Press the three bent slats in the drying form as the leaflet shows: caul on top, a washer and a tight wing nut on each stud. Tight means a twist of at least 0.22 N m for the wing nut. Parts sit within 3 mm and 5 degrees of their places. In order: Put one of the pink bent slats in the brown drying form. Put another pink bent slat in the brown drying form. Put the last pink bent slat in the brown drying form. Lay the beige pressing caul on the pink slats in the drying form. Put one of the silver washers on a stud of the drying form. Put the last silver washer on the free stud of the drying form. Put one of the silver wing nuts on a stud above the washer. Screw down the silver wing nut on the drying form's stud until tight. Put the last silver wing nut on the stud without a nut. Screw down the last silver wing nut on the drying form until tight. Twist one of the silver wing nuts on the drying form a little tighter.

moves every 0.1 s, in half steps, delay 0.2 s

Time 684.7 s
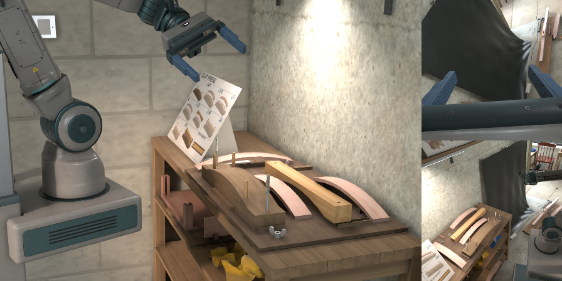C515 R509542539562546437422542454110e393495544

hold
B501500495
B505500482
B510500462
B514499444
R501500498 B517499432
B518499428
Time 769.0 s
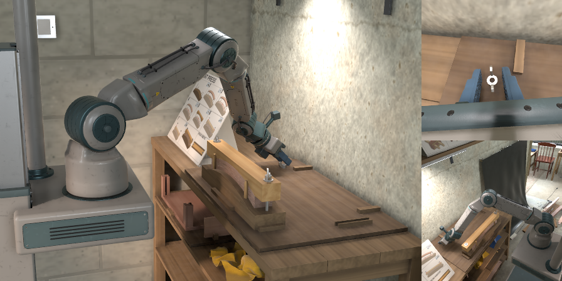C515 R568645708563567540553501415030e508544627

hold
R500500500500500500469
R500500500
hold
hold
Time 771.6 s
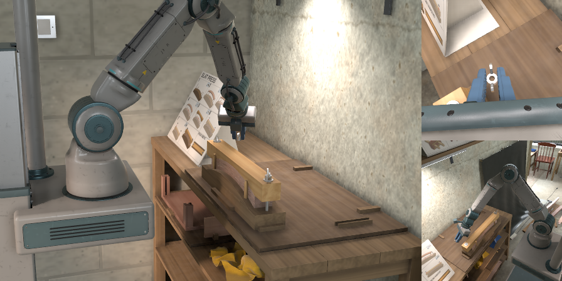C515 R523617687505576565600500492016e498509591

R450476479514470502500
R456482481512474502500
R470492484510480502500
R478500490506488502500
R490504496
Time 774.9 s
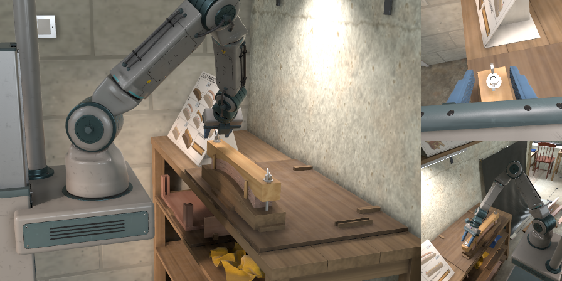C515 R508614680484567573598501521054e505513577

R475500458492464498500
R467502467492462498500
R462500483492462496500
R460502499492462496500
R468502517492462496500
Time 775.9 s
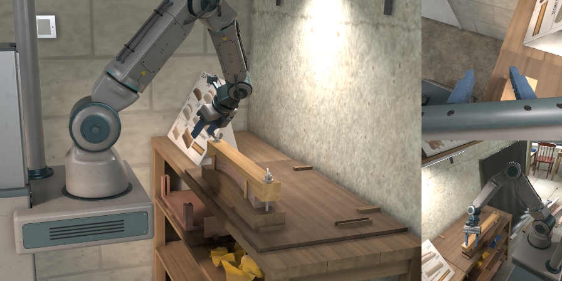C515 R497613676453575547571500571054e496507590

R550502499496462492500
R552504483496464494500
R546502467496464492500
R535504455496464492500
R515500452498462492500
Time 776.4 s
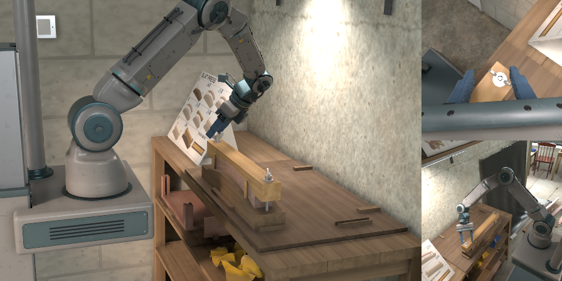C515 R508613676446579527544500590054e501515599

R499500454498462492500
R483500464498462492500
R472502476498462492500
R468502498500464492500
R468500515498462492500e492504524
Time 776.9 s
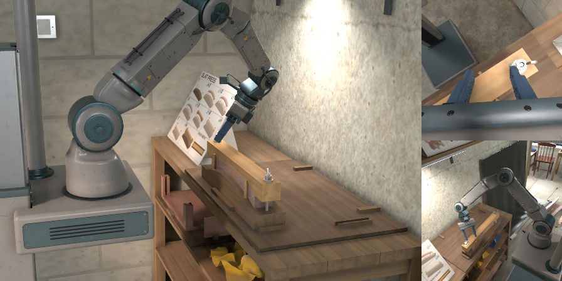C515 R509613665446584508513500599054e502515600

R478500528500462494500e499514534
R493500538500462494500e501522542
R509502544502462492500
R523502546502462492500
R535502539504462492500
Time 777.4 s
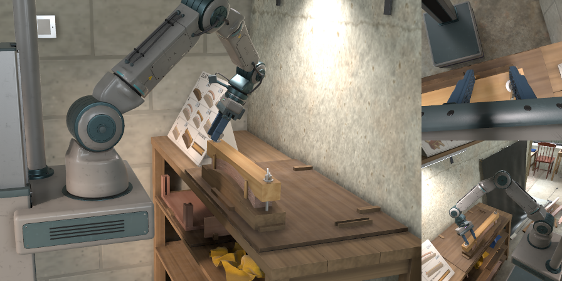C515 R505614670452587490481500598052e500517607

R546502525504464492500
R552502505504464492500
R548502487504464494500
R540500473504462494500
R528500466504462494500
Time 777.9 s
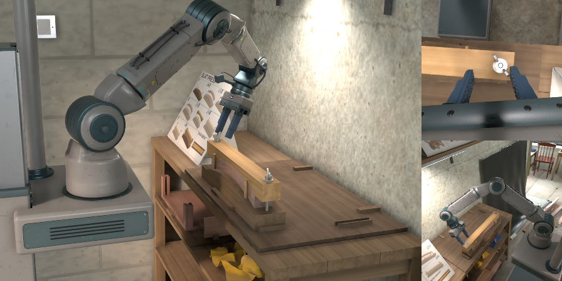C515 R515614676463590479450500587054e502525616

R511500462504462492500
R496500464506464492500
R478500476506462494500
R466500493506462496500
R464500513506462496500
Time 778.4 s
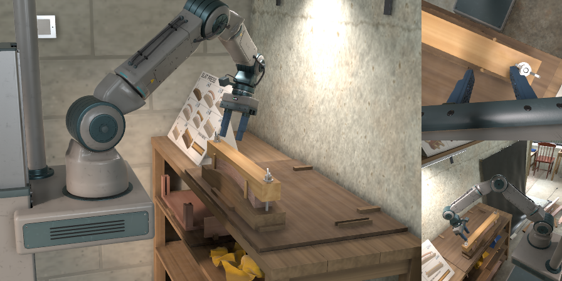C515 R519614668476593473425500567054e501521613

R464500529508462496500e486492508
R475500540508462496500e494504516
R485500548508462498500
R503502554508464498500
R519502552508464498500
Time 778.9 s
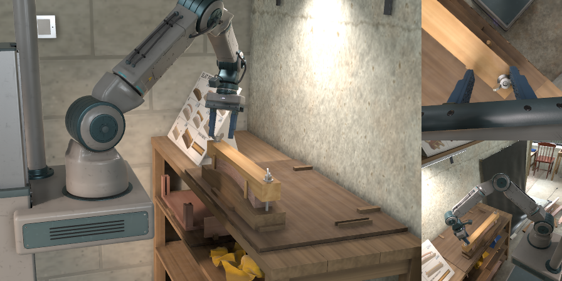C515 R512614673489596473408500538053e497518613

R535502539508464498500
R544502523508464498500
R546502505508464500500
R542502491508462500500
R530500480508462500500
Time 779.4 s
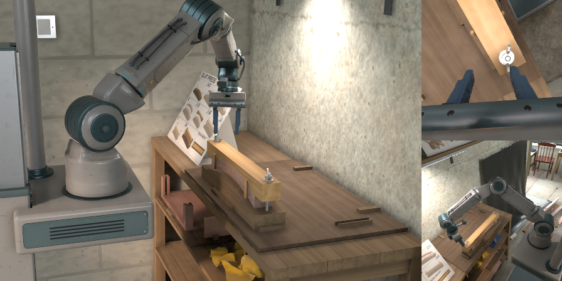C515 R518615683498597477400499507055e498523618

R516500468508464500500
R494500466508464500500
R480500470508462502500
R464500485508462502500
R454500499508462504500
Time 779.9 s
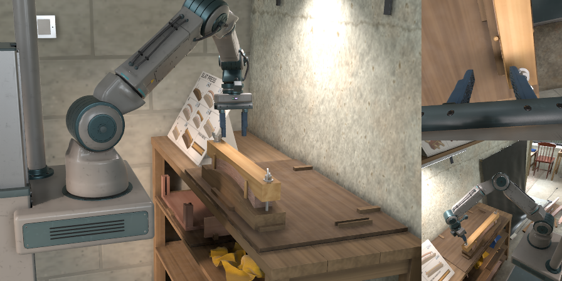C515 R522615677504599485403500475054e501519611

R450500515506462504500e500496490
R454500529506462504500
R467502543506462506500
R479502550506462506500
R497502550506464506500
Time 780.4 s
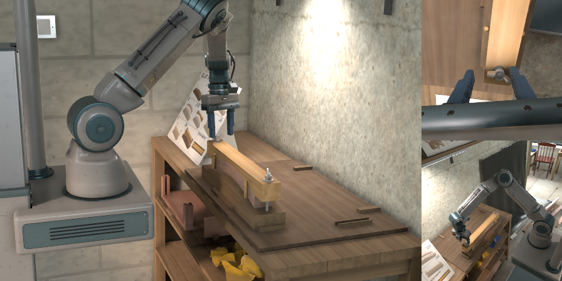C515 R512615679505600493417500445054e500516606

R515500544506464506500
R526502528506464506500
R532502516506464506500
R526502504506476504500
R514500500
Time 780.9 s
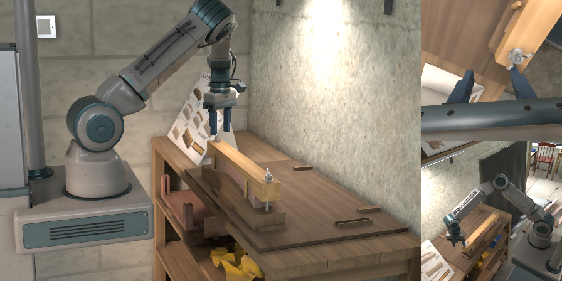C515 R513616689501600498439499421054e504523610

R504498498500498500500
R502500500
R502500500500500500500
R498500504
R490500516500502500500
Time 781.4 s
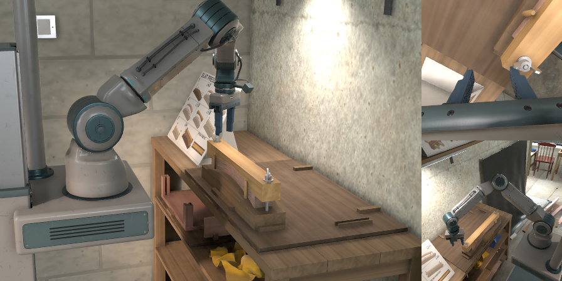C515 R515616690499600500445500416054e507525609

R476500516
R454500491498500500500
R447500459498498500500
R469502434e493466454
R497506434e503476450
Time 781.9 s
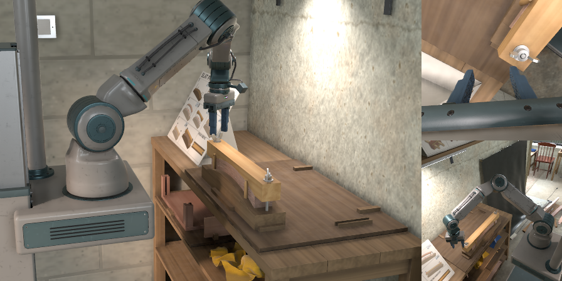C515 R509616690499600499445499417054e505524610

R517512450
R518510472500488500500
R510508488500458500500
R504502496500430500500
R502500500500418502500
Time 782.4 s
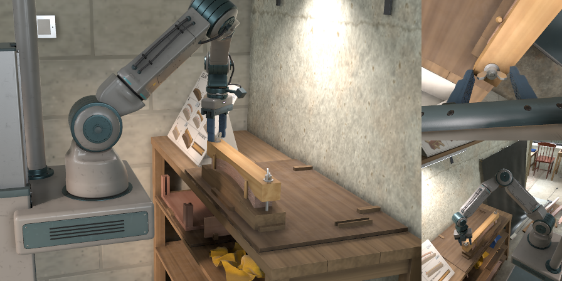C515 R509618678500600499450499413054e505519601

R500500500500416502500
R500500500500416500500e528528490
R500500500500428500500
R500500500500460500500
hold
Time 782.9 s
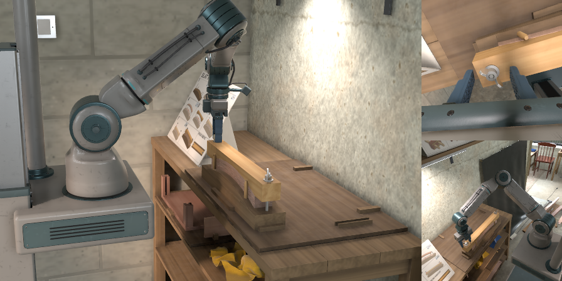C515 R509618678500600499518499402054e511524598

hold
R500500500500500500460
R500500500500500500460
R500500500500500500460
hold
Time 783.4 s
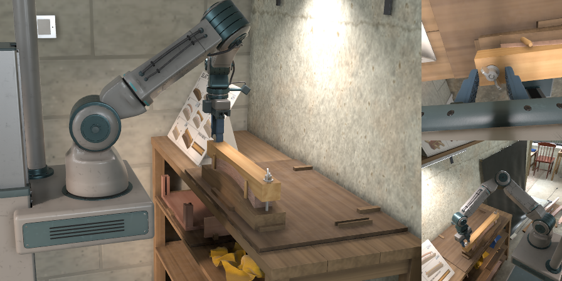C515 R510618678500600499529499404025e513526597

hold
hold
R500500500500516500500
R500500500500556500500
R500500500500594500500
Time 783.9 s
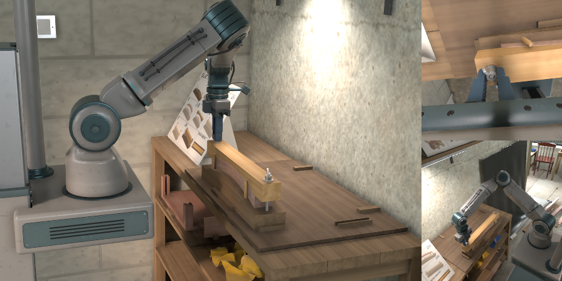C515 R509618678500600499529499404015e513526597

R500500500500612498500
R500500500500614498500e468472514
R500498500500612498500
R500498500500612500500
R502498500500614500500
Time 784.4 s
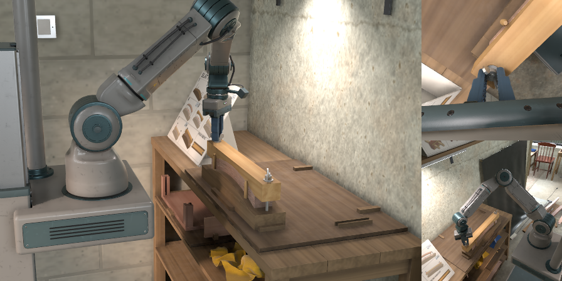C515 R509618678500600499449499414015e506520600

R502498500500614500500
R502498500500614498500
R502498500498614498500
R502498500498614498500e468482518
R502498500500612498500
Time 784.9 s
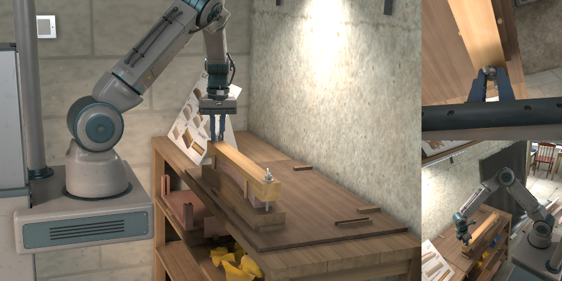C515 R509618678499600499400499505015e496512606

R502498500500612498500
R502498500500614498500
R502498500500614498500
R502498500500614498500
R502498500500612498500
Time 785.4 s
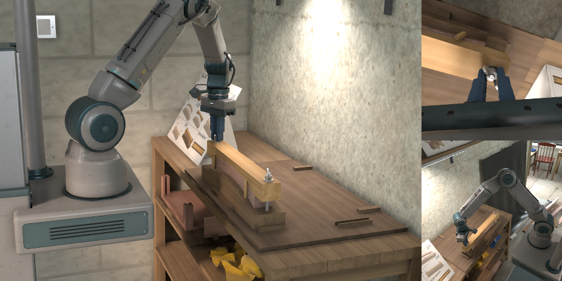C515 R509618678499600499441500581015e489509610

R502498500500612498500
R502498500500614498500e472492516
R502498500500616498500
R500496500500616498500
R500496500500598498500
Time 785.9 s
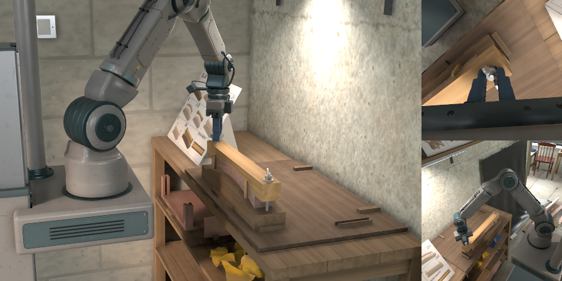C515 R509618678499600499534501594015e481507615

R500496500500560498500
R500500500500468500500
hold
hold
hold
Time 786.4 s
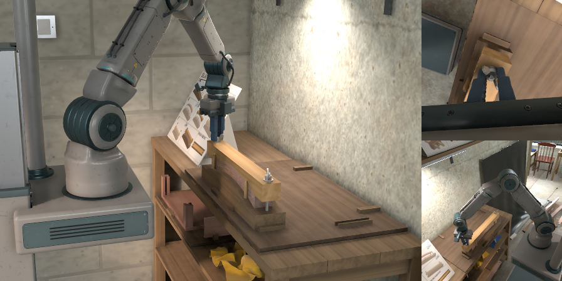C515 R509618678499600500563501578015e477506617

hold
R502500498500500500539
hold
hold
hold
R498500500500474500500
